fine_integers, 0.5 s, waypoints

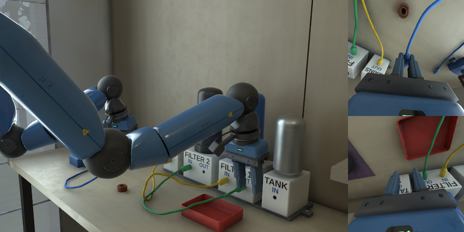R 645 -288 94, 20 4 -98, -17 98 0, 36. L 498 111 96, 27 9 -96, -54 84 -7, 16. Base. Camera 83 -827 410, 52 83 -19, 85 -53 1
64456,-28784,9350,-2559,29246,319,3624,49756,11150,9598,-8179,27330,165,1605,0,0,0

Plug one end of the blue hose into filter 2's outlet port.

64525,-28768,9410,-2600,29260,280,3624,50693,-834,9344,-4763,28481,-39,0,0,5,-1
